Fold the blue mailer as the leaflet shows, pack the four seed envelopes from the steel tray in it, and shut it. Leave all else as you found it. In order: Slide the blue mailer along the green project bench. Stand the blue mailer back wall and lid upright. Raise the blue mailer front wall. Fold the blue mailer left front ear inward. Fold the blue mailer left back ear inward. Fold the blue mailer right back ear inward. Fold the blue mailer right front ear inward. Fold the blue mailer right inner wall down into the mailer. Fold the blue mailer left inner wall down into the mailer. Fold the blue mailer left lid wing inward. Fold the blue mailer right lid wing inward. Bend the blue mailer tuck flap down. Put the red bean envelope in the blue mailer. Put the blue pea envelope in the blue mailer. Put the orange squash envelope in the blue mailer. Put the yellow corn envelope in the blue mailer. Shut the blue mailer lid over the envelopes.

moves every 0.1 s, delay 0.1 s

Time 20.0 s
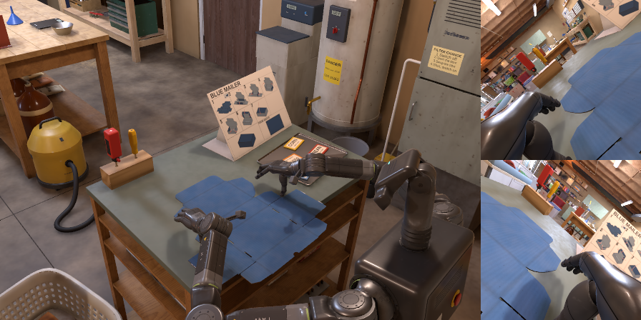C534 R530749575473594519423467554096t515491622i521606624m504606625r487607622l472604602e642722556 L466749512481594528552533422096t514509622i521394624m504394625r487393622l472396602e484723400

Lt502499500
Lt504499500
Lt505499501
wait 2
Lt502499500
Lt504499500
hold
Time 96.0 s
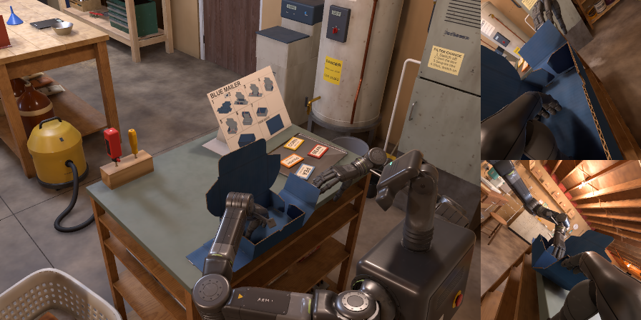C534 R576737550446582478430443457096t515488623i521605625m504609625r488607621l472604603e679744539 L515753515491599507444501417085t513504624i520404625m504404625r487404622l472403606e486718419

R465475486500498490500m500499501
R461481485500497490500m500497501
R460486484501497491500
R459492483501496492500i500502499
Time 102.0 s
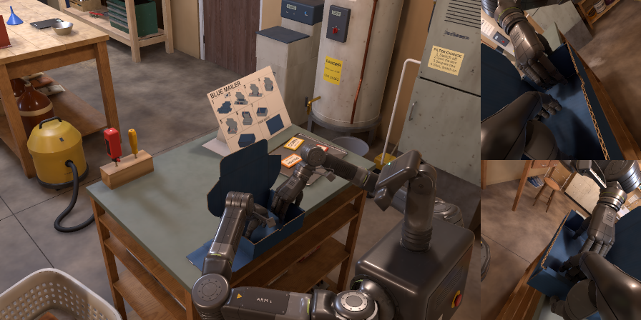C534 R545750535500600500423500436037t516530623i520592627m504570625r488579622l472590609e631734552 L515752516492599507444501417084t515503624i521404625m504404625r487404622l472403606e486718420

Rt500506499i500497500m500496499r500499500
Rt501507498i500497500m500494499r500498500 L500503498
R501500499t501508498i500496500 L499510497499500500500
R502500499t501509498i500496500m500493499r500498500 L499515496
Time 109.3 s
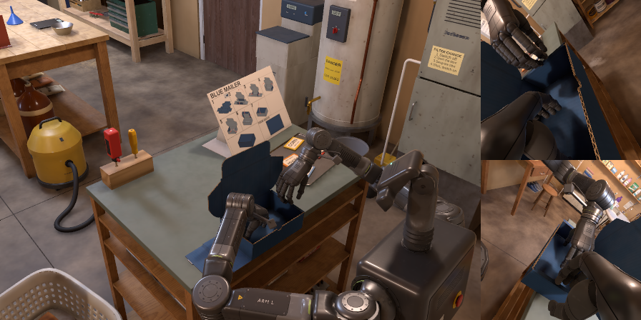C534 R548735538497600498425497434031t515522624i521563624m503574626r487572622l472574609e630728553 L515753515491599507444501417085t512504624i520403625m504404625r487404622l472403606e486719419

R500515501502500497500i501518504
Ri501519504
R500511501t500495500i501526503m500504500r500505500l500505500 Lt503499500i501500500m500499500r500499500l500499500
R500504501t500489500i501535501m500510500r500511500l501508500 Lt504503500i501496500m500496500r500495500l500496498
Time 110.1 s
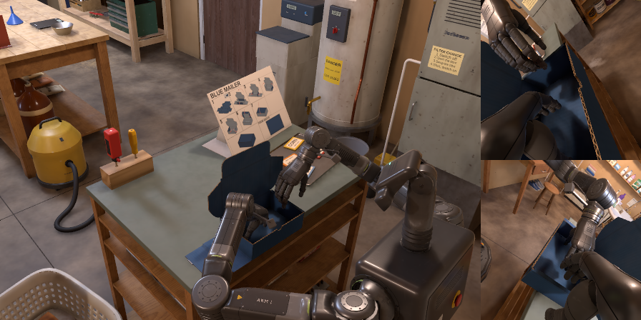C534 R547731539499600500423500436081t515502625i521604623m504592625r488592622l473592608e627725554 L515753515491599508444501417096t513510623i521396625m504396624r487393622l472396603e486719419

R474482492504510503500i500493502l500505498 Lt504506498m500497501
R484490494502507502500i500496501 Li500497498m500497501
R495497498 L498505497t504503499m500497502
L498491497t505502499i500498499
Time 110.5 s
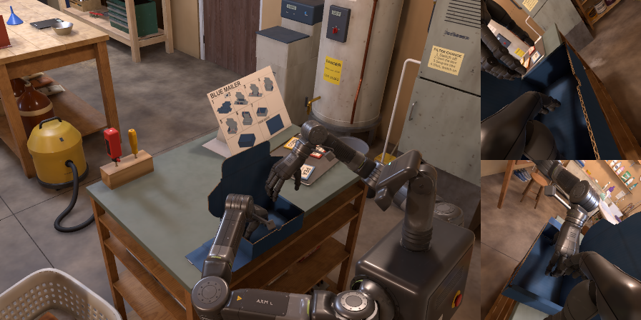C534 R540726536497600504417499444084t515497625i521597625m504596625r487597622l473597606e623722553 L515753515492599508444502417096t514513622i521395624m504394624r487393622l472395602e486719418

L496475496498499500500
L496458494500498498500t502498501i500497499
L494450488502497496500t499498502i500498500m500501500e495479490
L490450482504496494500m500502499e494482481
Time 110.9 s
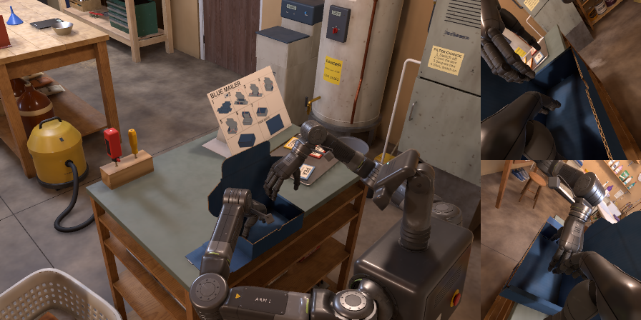C534 R540726537496600504417499444084t515497625i521597625m504596625r487597622l473597606e623722553 L513743513493600507445503416096t519515622i521395624m504392626r487393622l472395602e485714417

R491503493501501500500 L482459474506496493500t498498501e493490470
R473507483503502501500 L472473466507496493500t497499500e493500458
R462515476504503501500 L463488459507497494500t498499500e494507450
R464522477504502501500e476505491 L458495456507498495500e498510447
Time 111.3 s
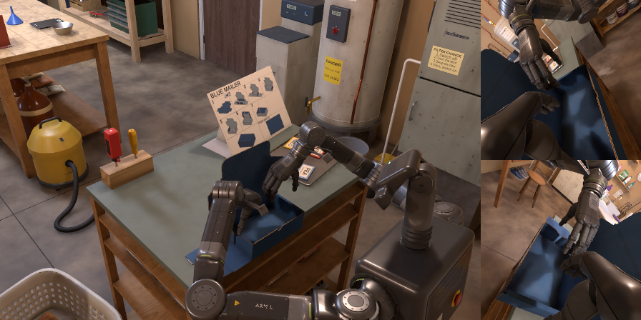C534 R534728533496600506416500445084t515497625i521597625m504596625r487597622l473597606e617722551 L506729503501599515450514414096t516512623i521394624m504394625r487393622l472395602e483712402

R476531484503502501500 L456499454507499495500e501510447
R489537492 L456500455507499495500e505509448
R498540498 L456503458507497495500e507508454
R501537501 L454506461507496495500e508507460
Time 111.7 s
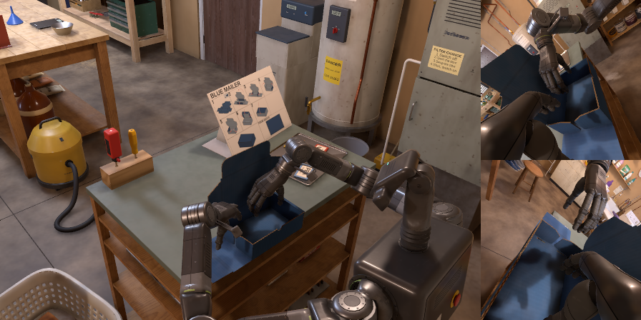C534 R525740528495599509415501447084t515497625i521597625m504596625r487597622l473597606e615728549 L489729486507596525453526415096t515512623i521394624m504394625r487393622l472395602e484715382

R502533501 L455511462508496495500e510507462
R501526500 L459515460510497496500
R501520500 L469519458513500496500
R502517499 L482525455515503496500
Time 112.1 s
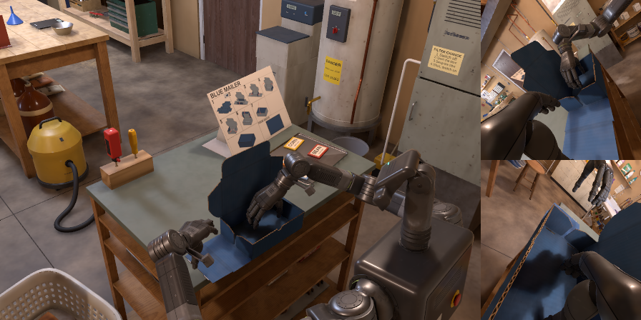C534 R525752528495599509415500447084t515497625i521597625m504596625r487597622l473597606e617733548 L473733471511592538459539417096t515512623i521394624m504394625r487393622l472395602e489718366

R502514501498500497500 L494530455516505496500
R501514502494500492500 L503535457516507497500
R500514503490500489500m500501500 L508538465514508497500
R500514503488499487500 L509540476512507498500
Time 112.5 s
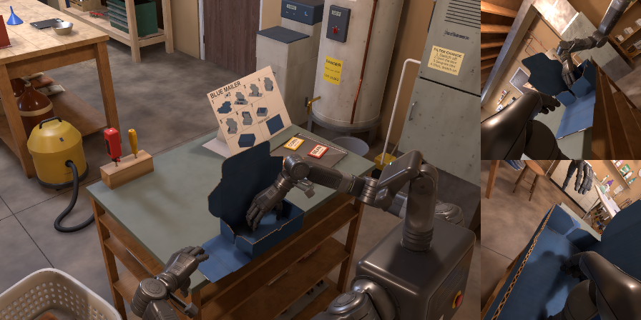C534 R525752528497600504415500447084t514497624i520596625m504596624r487597622l473597606e616733547 L472744454518581555456557431096t515512623i521394624m504394625r487393622l472395602e497718352

R500514503488499486500t502500500i502500501 L508540487509506498500
R501514503489499486500 L506540495507504498500
R502514502491500487500i500499500m501501504 L504540500506504498500e502530509
Ri499500500 L503540502505503498500e504538512
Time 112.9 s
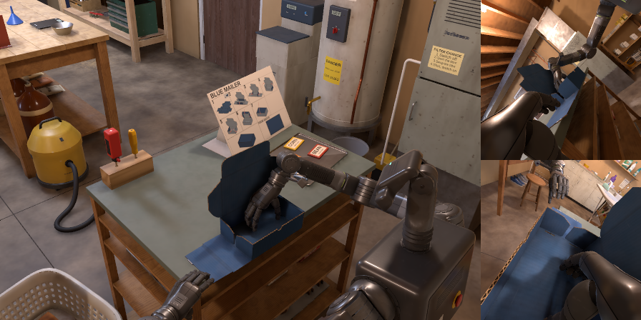C534 R524752528508599489416500447084t516497624i522596626m504596623r487597621l473597606e611732546 L474759449524573564453566442096t515512623i521394624m504394625r487393622l472395602e498725352

Rt499500500m501502504 L502532503504503499500e505534511
Rl499500500 L501517502e504518506
hold
Rl499501500
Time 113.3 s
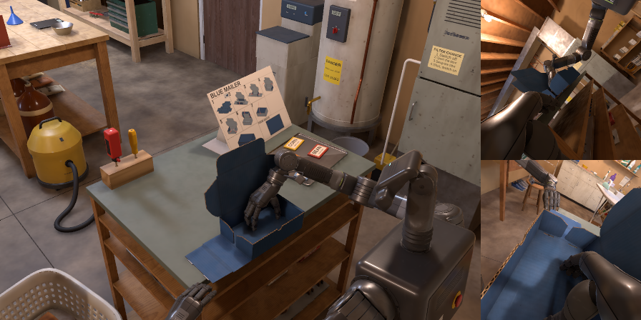C534 R524752528509599486415500447084t515497624i521597626m503595624r487597622l472596606e611732546 L475769450527570566452570446096t515512623i521394624m504394625r487393622l472395602e500734355

Rm501503504
Rm501504504r501500500
Rm502504504
L499499502
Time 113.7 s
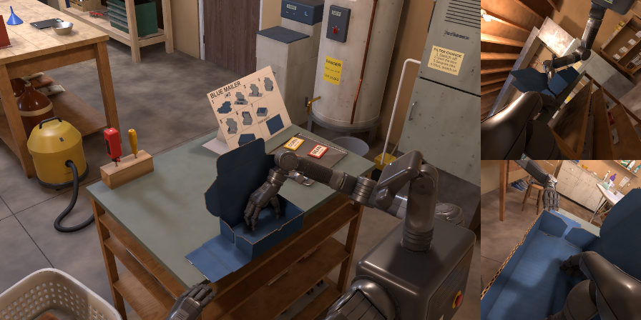C534 R524752528508599486415500447084t515497624i521597626m503595625r488597622l472598606e611732546 L475769450527570566452569446096t515512623i521394624m504394625r487393622l472395602e500734355

R503517500m502505504 L498499503
Rr499500500
Rm502506503
hold
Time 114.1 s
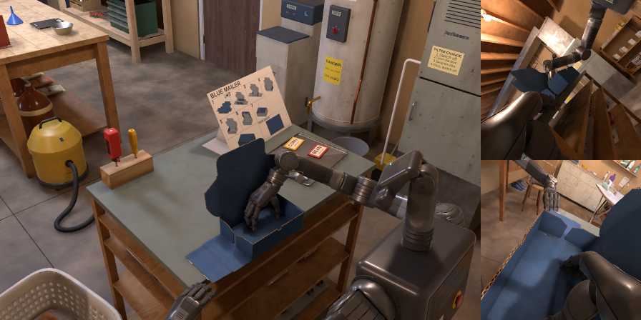C534 R524752528508599486415500447084t515497624i521597626m504595625r487597622l472598606e611732546 L475769450527570566452569446096t515512623i521394624m504394625r487393622l472395602e500734356

hold
Rm502507503
hold
hold
Rm503508502
hold
hold
Rm503509502l500499500
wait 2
Rm503509502l499501499
Rl498502499
Rm503509502l498503499
Rm503509502l499499501
Rl498501500
Rl499498501
Rm503510502l499496501 L500500501
hold
Rl499496501
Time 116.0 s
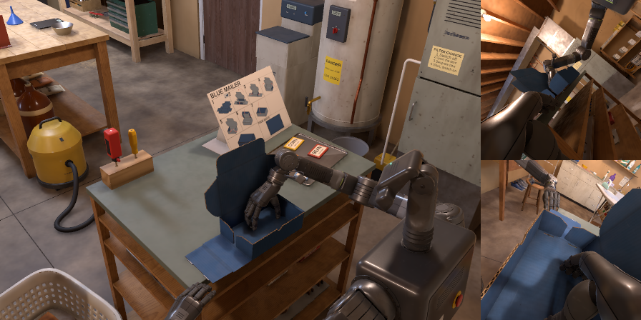C534 R524752528508599486415500447084t515497624i521597626m504596625r487597622l473593607e611732546 L475769450527570566452569446096t515512623i521394624m504394625r487393622l472395602e500734356

hold
Rl499498501
Rl499497501
Rm503511502l499496502
Rl499495502
Rl499495502
hold
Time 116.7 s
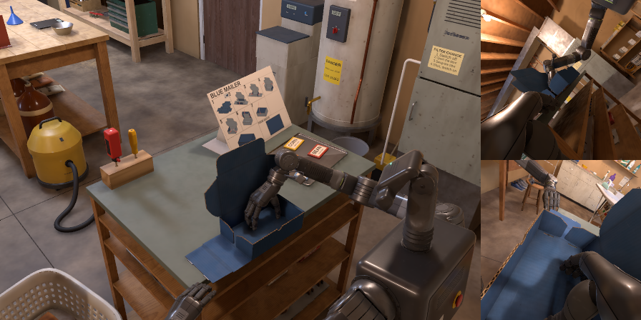C534 R524752528508599487415500447084t515497624i521597626m504596625r487597622l473588609e611732546 L475769450527570566452569446096t515512623i521394624m504394625r487393622l472395602e500734356

Rl500498500
Rl500500499
Rl500501500
Rl500502500
hold
Rm502512502l500501500
hold
Rm502512501l500501499
Rl500501499
Rl499502499
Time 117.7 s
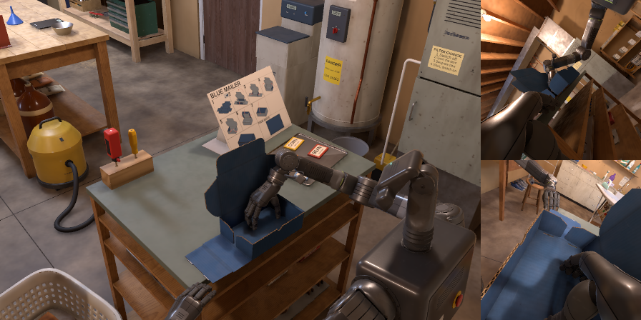C534 R524752528508599486415500447084t515497624i521597626m504596625r487597622l475588609e611732546 L475769450527570566452569446096t515512623i521394624m504394625r487393622l472395602e500734356

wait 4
Rl500499500
hold
hold
Rl499499501
hold
Rl499498501
hold
hold
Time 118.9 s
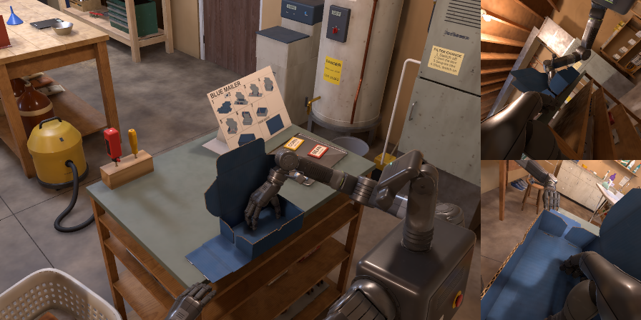C534 R524752528509599487415500447085t515497624i521597626m504597625r487597622l474588609e611732546 L475769450527570566452569446096t515512623i521394624m504394625r487393622l472395602e500734356

Rl500501500
hold
Rm501512502l500501499
Rl500501499
Rl500502499
Rm501512501
Rl500501500
hold
Rl500499500
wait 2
Rl499499500
hold
Rl499499501
Rl500499501
hold
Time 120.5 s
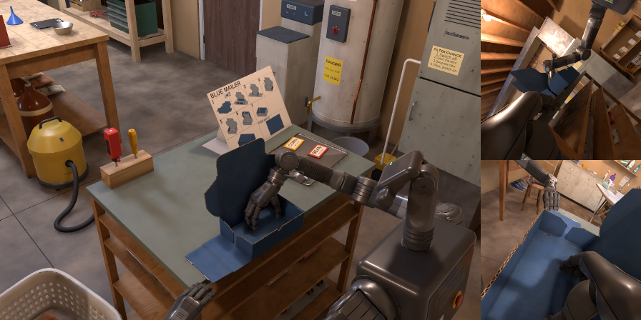C534 R524752528509599486415500447085t515497624i521597626m504597625r487597622l474588609e611732546 L475769450527570566452569446096t515512623i521394624m504394625r487393622l472395602e500734356

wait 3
Rl500501500
hold
Rm502511501l500501499
Rl500501499
Rl500502499
hold
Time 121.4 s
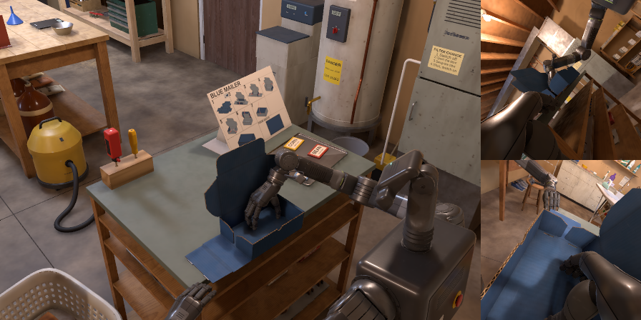C534 R524752528508599486415500447085t515497624i521597626m504597625r487597622l474588608e611732546 L475769450527570566452569446096t515512623i521394624m504394625r487393622l472395602e500734356

hold
Rl499500500
Rl499499500
hold
hold
Rl500499501
hold
Rl500498501
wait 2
Rl500501500
hold
Rm501511502l500501499
Rl500501499 L501500503
Rl500502499 L506500509e502507501
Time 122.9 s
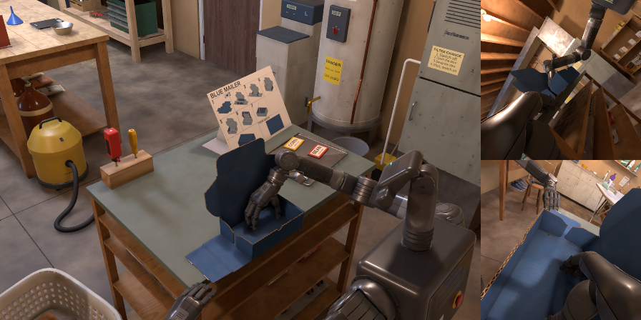C534 R524752528509599486415500447085t515497624i521597626m504597625r487597622l474587609e611732546 L475769450527570566452569446096t515512623i521394624m504394625r487393622l472395602e500734356

L511498515e503511502
L513491516500501499500e503510502
L510481513e502505500
Rl500499500 L507470512498501500500m499498500e501502500
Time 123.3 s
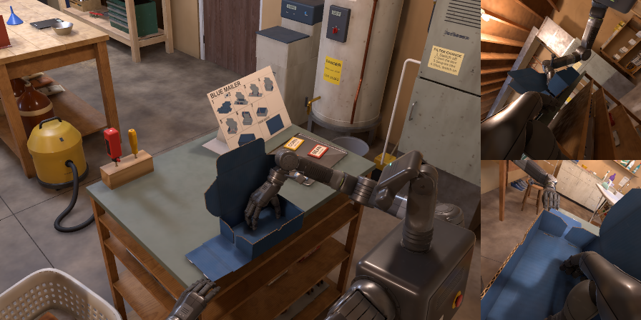C534 R524752528508599486415500447084t515497624i521597626m504596625r487597622l474589608e611732546 L479767454528570566452570447096t515512623i521394624m505395625r487393622l472395602e501737356

L505463512496500501500m498498500e499501502
Rl499499500 L505458513495500501500e496496504
L506458516494500500500
Rl499499501 L509459519492501500500
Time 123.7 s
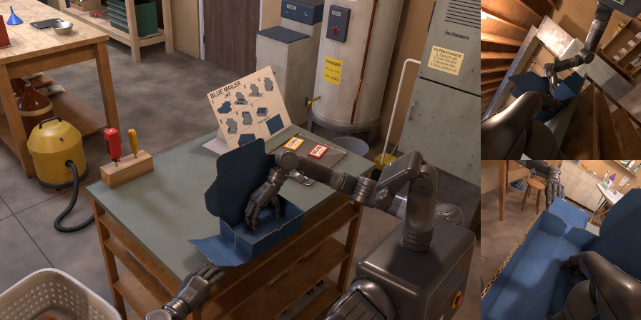C534 R524752528509599486415500447085t515497624i521597626m504597625r487597622l474587608e611732546 L481753459527573563451567444096t515512623i521394624m504394625r487393622l472395602e499736358

L512462522491501501500
Rl500498501 L515465525491501502500
L517468528490501501500
Rl500499500 L518473531490502501500
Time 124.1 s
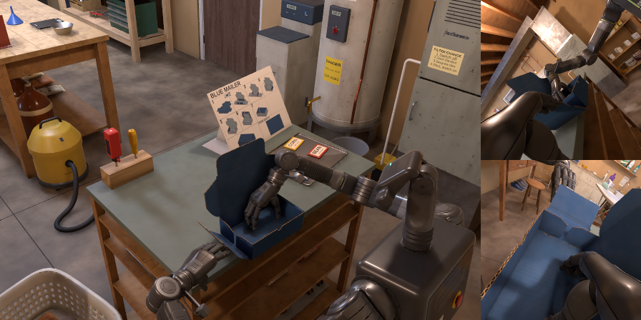C534 R524752528508599486415500447084t515497624i521597626m504596625r487597622l474586609e611732546 L486739466527580553449559437096t515512623i521394624m504394625r487393622l472395602e494732365

Rl500501500 L518477534490502501500m500498500
L519483537491503502500m501500500
Rl500501499 L518488540491503502500e487494545
Rl500501499 L518494542492504501500m500501500e490494547
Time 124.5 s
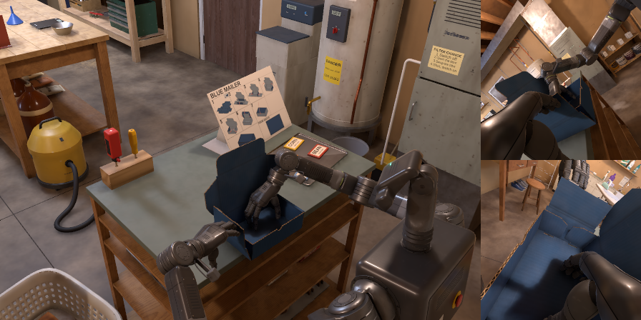C534 R524752528508599486415500447084t515497624i521597626m504596625r487597622l474587609e611732546 L494731481527588540445548432096t515512623i521395624m504393625r487393622l472395602e488730381

L515497537494504501500i500498499
Rm502512501 L510499524
Li500497499
Li500497499
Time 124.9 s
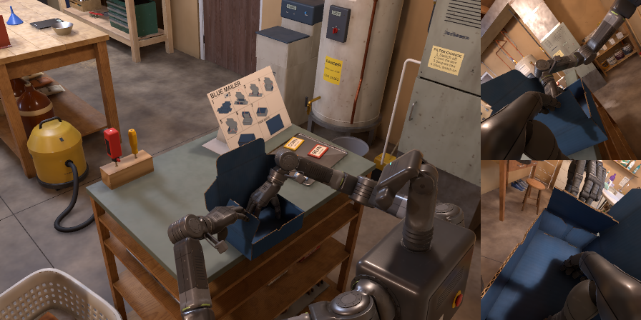C534 R524752528508599486415500447085t515497624i521597626m504597625r487597622l475588608e611732546 L498730490528590534442544431096t515512623i521395624m504394625r487393622l472395602e486729392

Li500499499
Rl500499500 Li500501500
Rl500499501 L499501501i500503501
Li500506502
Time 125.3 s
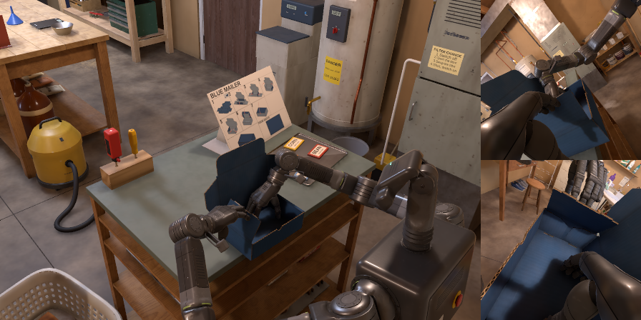C534 R524752528508599486415500447085t515497624i521597626m504597625r487597622l475587608e611732546 L498730490528590534443544431096t515512623i521395624m504394625r487393622l472395602e486729392

Rm501511501l499499501 Li500507502
Li500501501
Li500495499
Rl500501499 Li500494499m501499500
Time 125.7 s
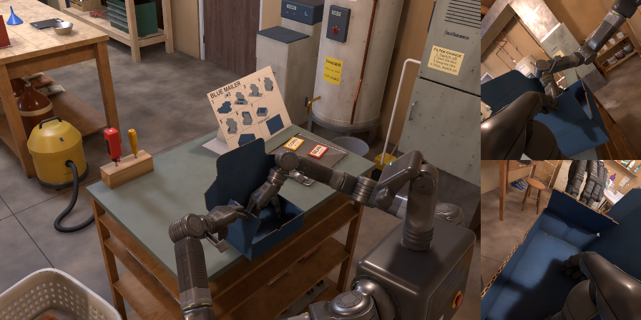C534 R524752528509599486415500447085t515497624i521597626m504597625r487597622l474586609e611732546 L498730490528590535443544431096t515512623i521398625m504394625r487393622l472395602e486729392

hold
Rl500502499 Li500497499
hold
Rl500501500 Li500499499
Rm501511502
